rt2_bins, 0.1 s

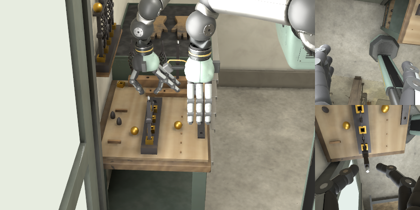R 563 -4 1113, -8 1 -100, -100 5 8, 32, tips 0 -26 144, 23 102 130, 0 24 146, -23 103 129. L 409 339 1268, 0 0 -100, 0 -100 0, 126, tips 0 76 145, 23 -74 147, 0 -74 147, -23 -74 147. Base. Camera 479 1578 2025, 3 -85 -52, -100 -3 -1

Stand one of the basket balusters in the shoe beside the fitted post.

0 128 121 128 128 128 128 190 128 128 128 128 128 128 128 128 128 128 128 128 128 128 128 128 128 128 0 128 128 128 128 128 128 128 128 128 128 128 128 128 128 128
